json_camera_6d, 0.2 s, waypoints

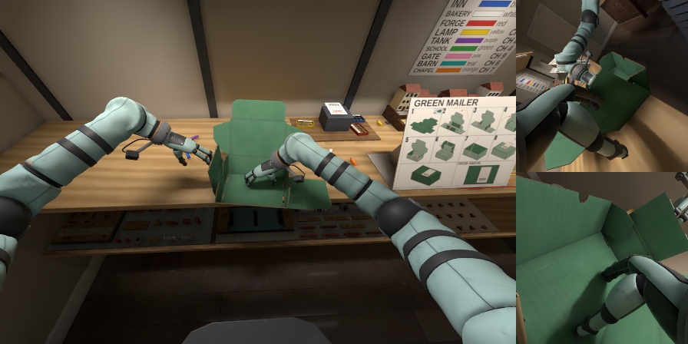R 12 42 648, -3 58 82, -100 2 -6, 78, tips 10 -7 104, 16 84 105, 3 82 105. L -188 -28 565, 13 54 83, -99 2 14, 71, tips 12 2 105, 18 -82 105, 3 -80 105. Base. Head -3 39. Camera 1362, 1 -69 -73
{"right": {"position": [0.012, 0.042, 0.648], "rotation": [0.054, 0.817, -0.575, -0.998, 0.024, -0.060], "gripper": 0.078, "thumb": [0.010, -0.007, 0.104], "index": [0.016, 0.084, 0.105], "middle": [0.003, 0.082, 0.105]}, "left": {"position": [-0.188, -0.028, 0.565], "rotation": [-0.058, 0.840, -0.540, -0.989, 0.024, 0.143], "gripper": 0.071, "thumb": [0.012, 0.002, 0.105], "index": [0.018, -0.082, 0.105], "middle": [0.003, -0.080, 0.105]}, "base": [0.000, 0.000, 0.000], "head": [-0.052, 0.679]}

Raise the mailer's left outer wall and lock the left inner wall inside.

{"right": {"position": [0.013, 0.048, 0.655], "rotation": [0.050, 0.814, -0.579, -0.998, 0.023, -0.054], "gripper": 0.078, "thumb": [0.013, -0.007, 0.104], "index": [0.018, 0.084, 0.106], "middle": [0.003, 0.084, 0.105]}, "left": {"position": [-0.220, -0.032, 0.569], "rotation": [-0.081, 0.828, -0.555, -0.997, -0.065, 0.049], "gripper": 0.070, "thumb": [0.012, 0.002, 0.105], "index": [0.018, -0.080, 0.105], "middle": [0.003, -0.081, 0.105]}, "base": [0.000, 0.000, 0.000], "head": [-0.051, 0.679]}
